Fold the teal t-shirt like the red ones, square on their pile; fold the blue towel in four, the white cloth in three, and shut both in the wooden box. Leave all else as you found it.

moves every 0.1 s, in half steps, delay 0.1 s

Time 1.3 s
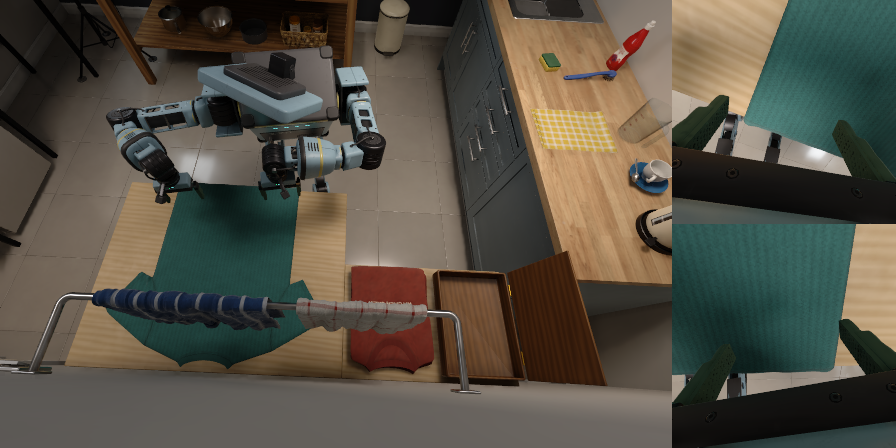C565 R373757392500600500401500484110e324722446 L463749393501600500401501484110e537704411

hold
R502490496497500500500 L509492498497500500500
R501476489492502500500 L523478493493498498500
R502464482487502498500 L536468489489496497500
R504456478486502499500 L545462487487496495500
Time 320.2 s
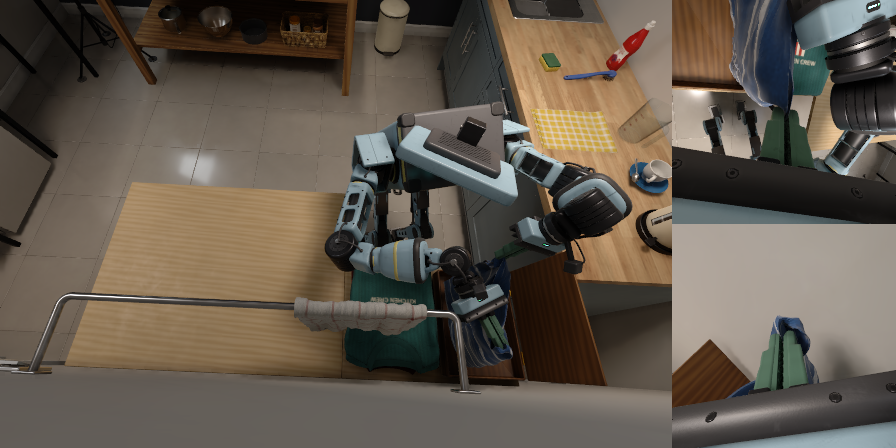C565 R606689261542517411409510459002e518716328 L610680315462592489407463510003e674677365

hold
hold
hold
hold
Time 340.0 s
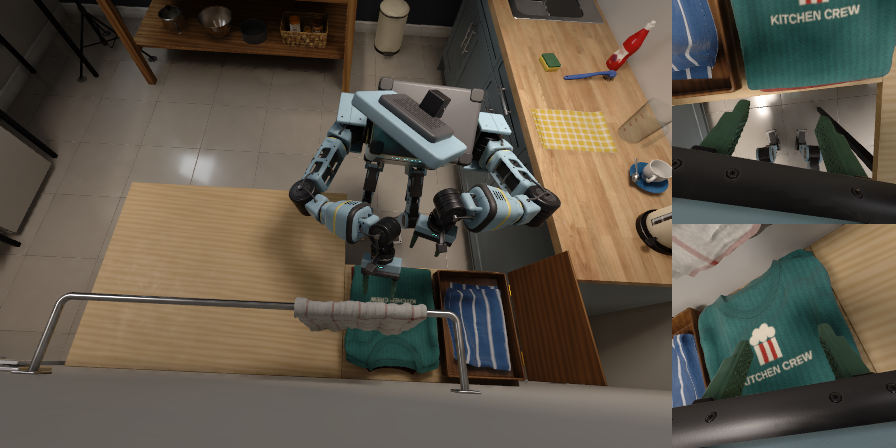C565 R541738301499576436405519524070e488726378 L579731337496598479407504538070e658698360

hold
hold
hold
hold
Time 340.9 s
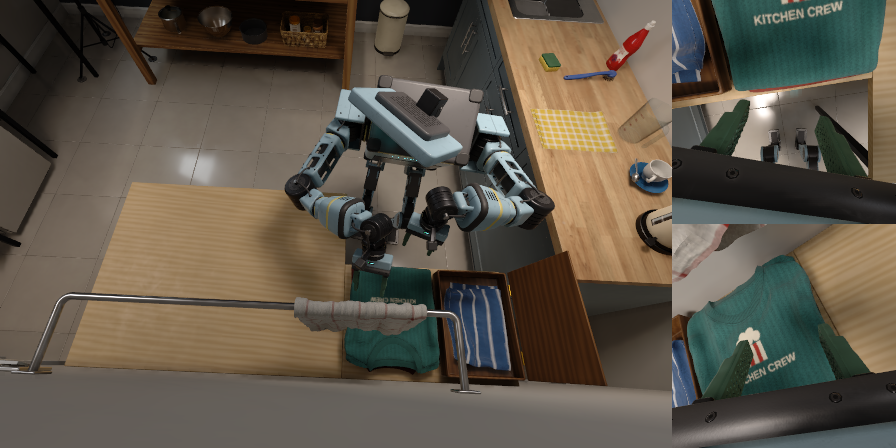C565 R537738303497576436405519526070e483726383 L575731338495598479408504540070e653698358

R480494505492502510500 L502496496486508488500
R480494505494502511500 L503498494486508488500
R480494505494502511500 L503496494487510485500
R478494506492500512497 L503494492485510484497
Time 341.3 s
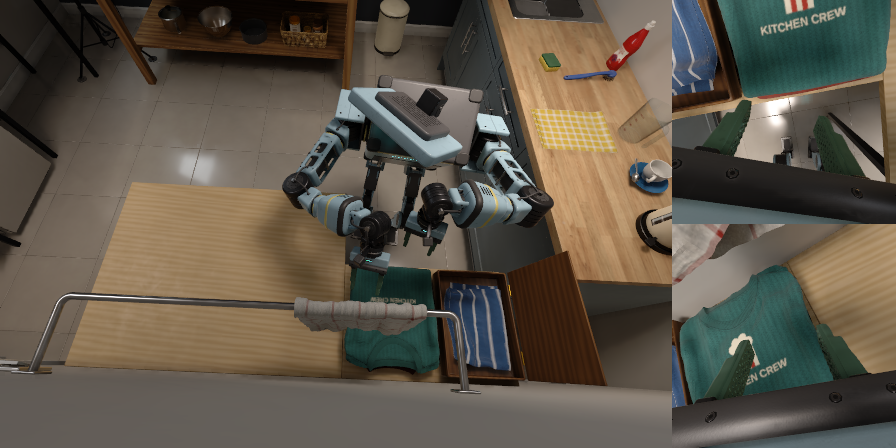C565 R533737304493574433405514527067e481725385 L576730337501596472411513543067e651695358

R476494506492500512500 L502494493484510485500
R476492506492502512500 L502496493482512484500
R476492506491504514500 L505494490481512482500
R476492506491502517496 L503494489481512482496
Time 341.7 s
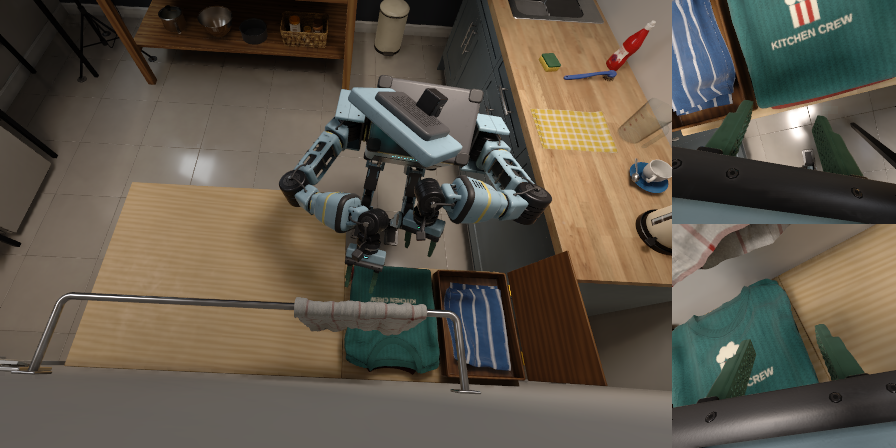C565 R529736305486569429404507527064e478725386 L576729336509592461416528547064e648692359

R473492506491502517500 L502494490481512482500
R473490506489502515500 L502492490480512481500
R473490506491502517500 L501490489478514479500
R473490506491502517495 L501492489480514478495
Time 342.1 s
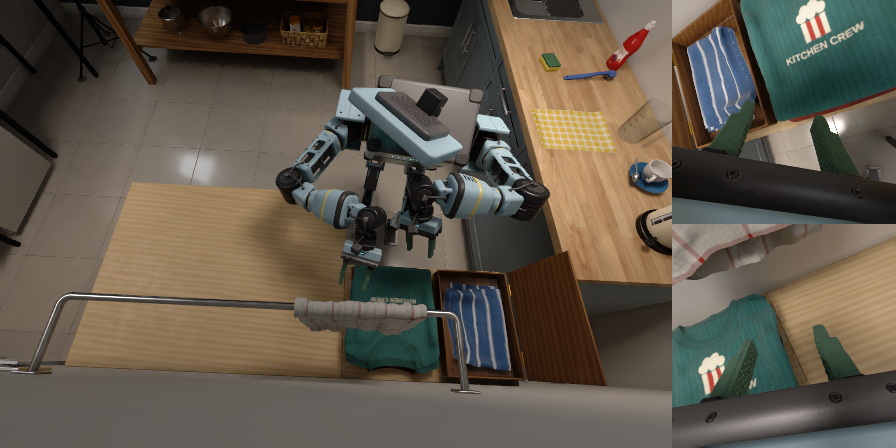C565 R522734307476560424404497528060e475724389 L577727333518582445428548549060e645689361

R476490506489504518500e485490511 L502492487478514479500e488480511
R474492504488504519500 L502492487477514478500
R476490506489502518500 L502492487477516478500
R476490506489502518495 L499492487477516478495
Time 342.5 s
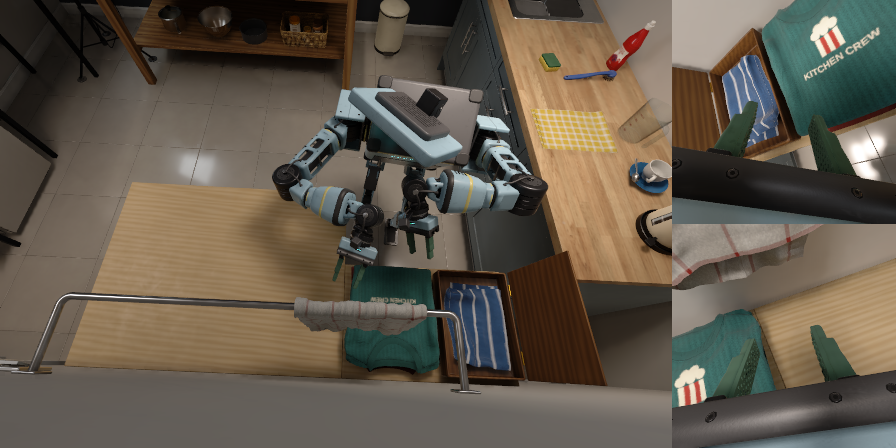C565 R517732308468552421406488531055e472723391 L577726331523570433440565547055e642686363

R476488503488502519500 L499492484477514478500
R477488502488504519500 L499490484476514476500
R479490503488504519500 L499490487476516476500
R480490502488502519495 L499492487476516476495
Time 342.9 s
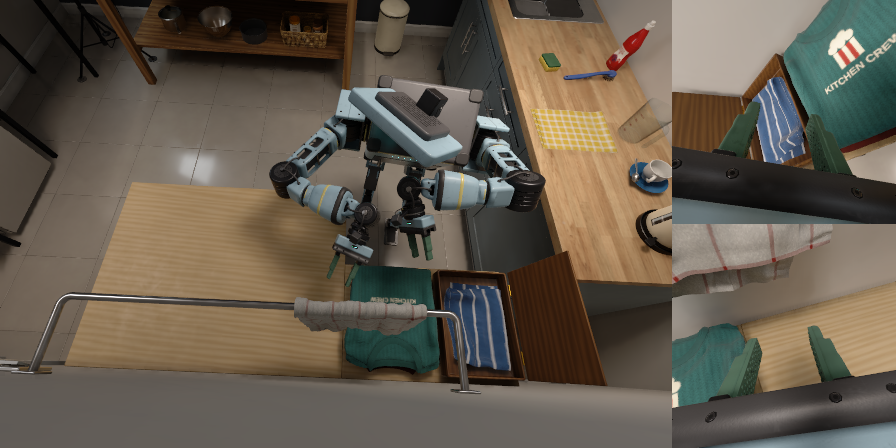C565 R512729309459538417409476534050e469723393 L578724327525551418461583539050e640683364

R483490502488502519500 L498492486476516476500
R484490501488502519500 L496492487476516476500e491484511
R484490501488504519500 L496492487476516476500e489482512
R484490501488504519500 L495492486474516475500
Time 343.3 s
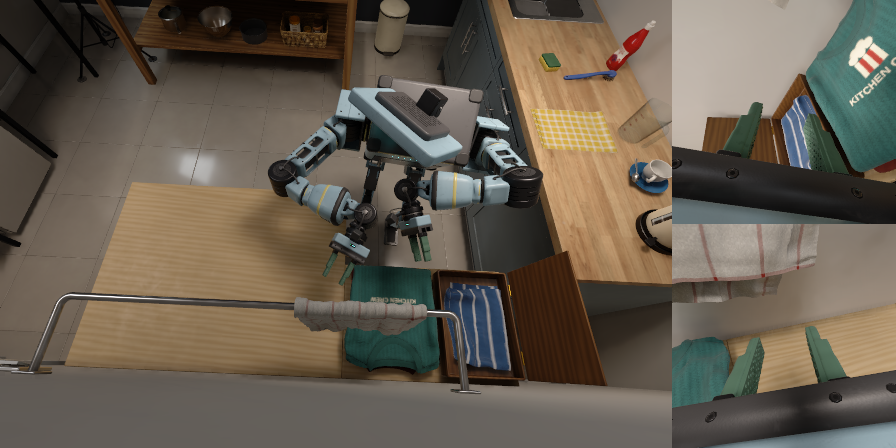C565 R508727309454526415413468538045e468723394 L577722324523533408478593528045e638681366

R486490499488502519500 L495494486476516476500
R487490498488502519500 L495494486476516476500
R489490499488502519500e496494504 L495492486476516476500
R487490501488504519500 L494494484476516476500e497502500
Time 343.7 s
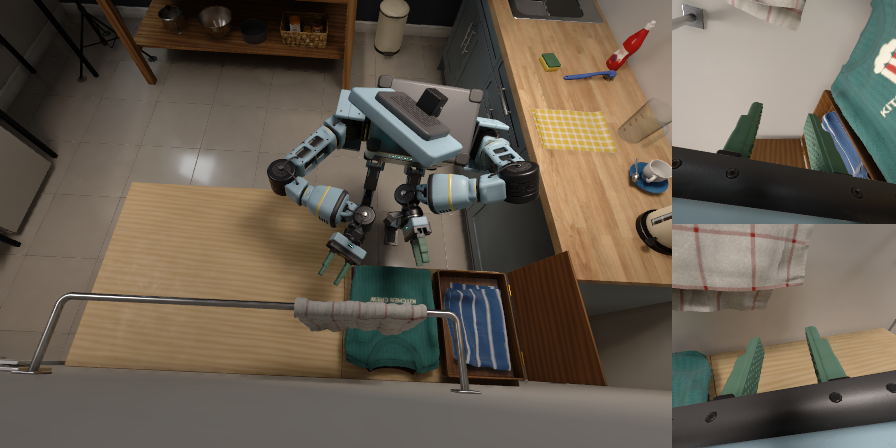C565 R505725309449509415420459543045e467723395 L576721321514509401501600509045e636678368

R487490501488504519500 L492494485476516476500e505512490
R490490498489502518500 L494494484477516478500e509518486
R492490500489502518500 L494494484477516478500e512518486
R490492501489502518500 L492496485477514478500e512520486
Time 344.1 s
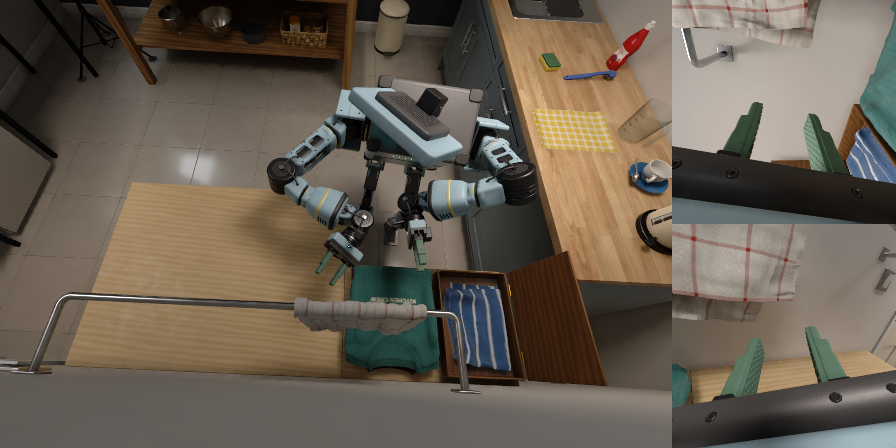C565 R502723309447494415427452549045e466722396 L575719318502490401518598490045e637680367

R490492501489502518500 L489496485477514478500e512520486
R492492500489504518500 L491496484478514479500e518520487
R494490500489504518500 L492494485480514481500e519518488
R496492501491502517500 L492496485480514481500e518518490
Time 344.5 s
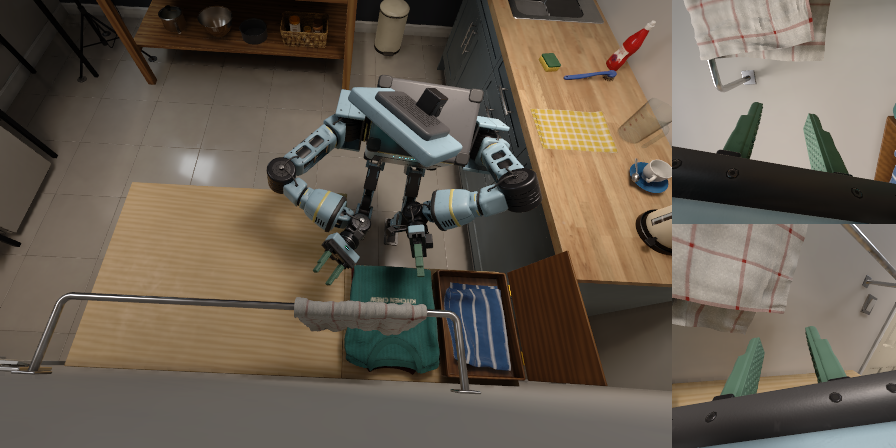C565 R500721309447480418435447554045e466722396 L573718314488474404532591472045e640684364

R494492503489502515500 L491496487480512481500e519520488
R496494501491502514500 L492498488480512481500e522522488
R497494500491502514500 L492500488481512482500e523520490
R497494500491502514500 L494500487482512484500e526520490
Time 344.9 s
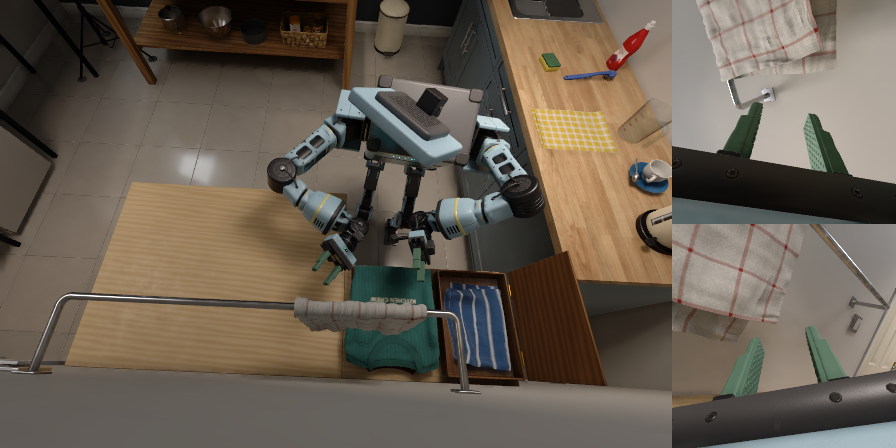C565 R499719309449468420443444559045e466722396 L571717312475463411541580455045e644688362

R497494500491502514500 L492498488484512485500e524518491
R499494501492502512500 L492498488484510485500e524520491
R499496501494502511500 L493500490484510485500e527522491
R500496500494502511500 L493500490487508485500e529520493
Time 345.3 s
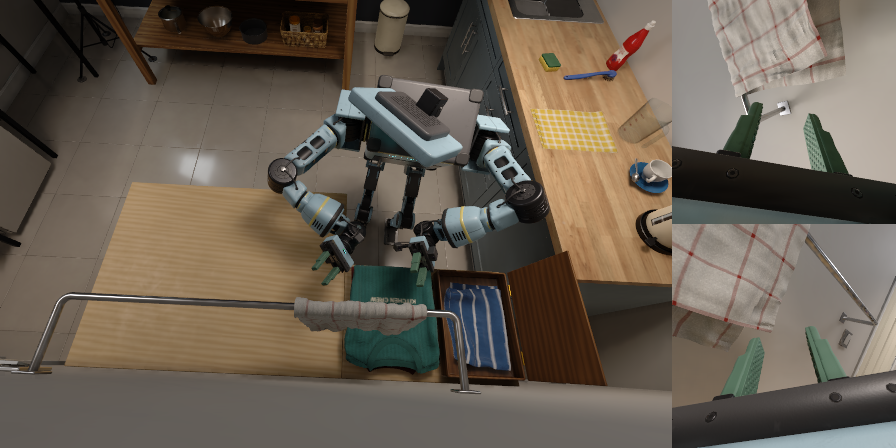C565 R499718309451459423448442563045e466722396 L569717309464457417545570444045e649692360

R501496501494500511500 L495500491489508488500e520516495
R501496501494500508500 L493500493491508490500e516512497
L496500496493504493500
hold
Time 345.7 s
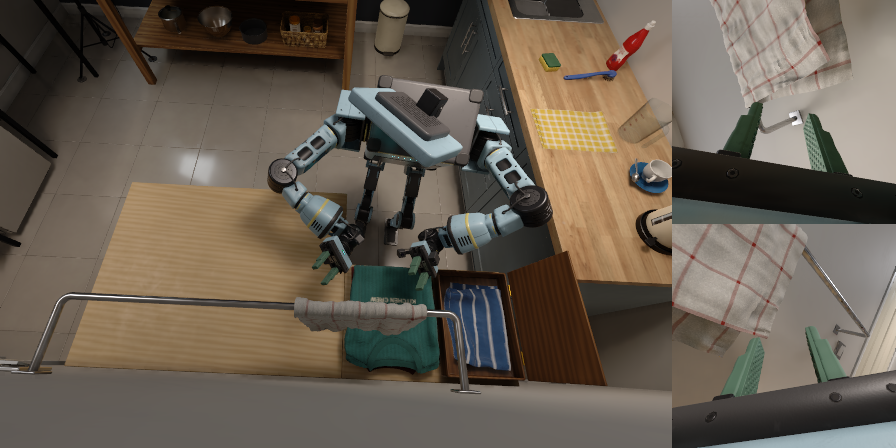C565 R499717310454451426454442567045e466722396 L567717307453453425547558434045e654696358

R500502500501500501500
hold
hold
R498502489 L496506493
